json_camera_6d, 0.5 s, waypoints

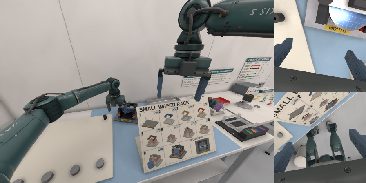R 136 12 307, 0 90 44, 98 9 -19, 110. L -139 133 639, 1 87 50, 98 8 -16, 105. Base. Camera 521, 0 -90 -44
{"right": {"position": [0.136, 0.012, 0.307], "rotation": [0.212, -0.425, 0.880, 0.977, 0.093, -0.191], "gripper": 0.110}, "left": {"position": [-0.139, 0.133, 0.639], "rotation": [0.174, -0.492, 0.853, 0.985, 0.076, -0.157], "gripper": 0.105}, "base": [0.000, 0.000, 0.000]}

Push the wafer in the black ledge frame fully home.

{"right": {"position": [0.136, 0.012, 0.307], "rotation": [0.212, -0.426, 0.880, 0.977, 0.093, -0.191], "gripper": 0.110}, "left": {"position": [-0.126, 0.089, 0.600], "rotation": [0.174, -0.489, 0.855, 0.985, 0.074, -0.157], "gripper": 0.105}, "base": [0.000, 0.000, 0.000]}
